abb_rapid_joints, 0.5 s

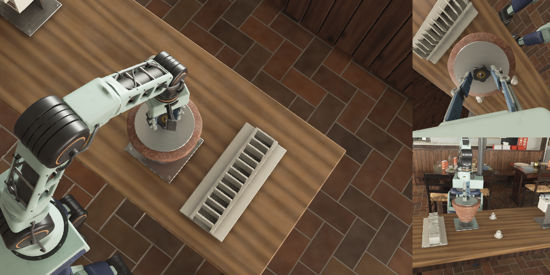R joints 10 17 17 116 -7 48 -65, 447 35 225, 0 0 -100, -97 25 0, 54. Torso joints 405. Base. Camera 116 -355 1563, 27 20 -94, 77 -64 8
MoveAbsJ [9.9,17.4,16.9,115.5,-6.6,47.9,-65.0], vmax, fine, tool0;
g_MoveTo 53.8;
Set_torso [405.3];
Set_base [0.0,0.0,0.0];

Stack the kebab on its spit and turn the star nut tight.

MoveAbsJ [19.8,18.7,28.5,115.4,-11.6,48.7,-122.9], vmax, fine, tool0;
Set_base [0.0,-0.1,0.0];
